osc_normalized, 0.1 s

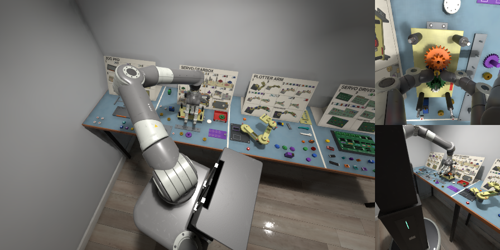R 225 -525 76, -1 5 -100, -25 97 5, 10, tips 0 -18 158, 30 125 157, 0 15 160, -30 125 157. Base. Head -64 56. Camera -29 92 874, 25 -50 -83, -90 -44 0

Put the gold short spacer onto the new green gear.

[0.000, 0.000, 0.000, 0.000, 0.000, 0.000, 0.97, 0.000, 0.007, 0.001, 0.000, 0.000, 0.000, 0.000, -0.013, 0.000, 0.000, 0.000, 0.000, 0.000, 0.000, 0.000, 0.000, 0.000]
